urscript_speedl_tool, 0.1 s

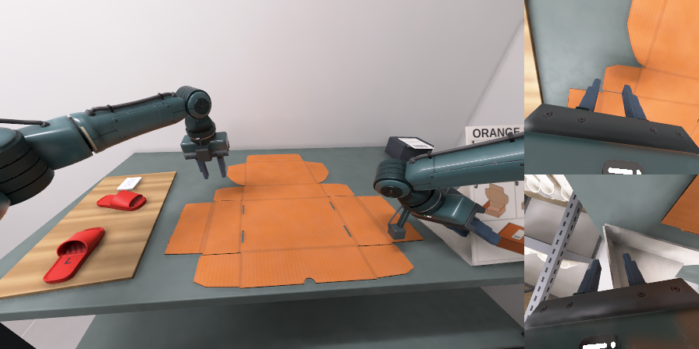R 432 299 282, 84 50 -22, -8 51 86, 40. L -138 278 493, 6 98 21, 100 -8 5, 40. Base. Head 1 30. Camera 358, 0 50 87, 100 0 0

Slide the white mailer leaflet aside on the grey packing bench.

speedl(in_tool([-0.001, 0.004, 0.001, 0.00, 0.00, 0.00]), a=5) # right
rq_move(255) # right
speedl(in_tool([0.000, 0.000, 0.000, 0.00, 0.00, 0.00]), a=5) # left
rq_move(162) # left
set_base([0.000, 0.000, 0.00])
set_head([0.00, 0.00])
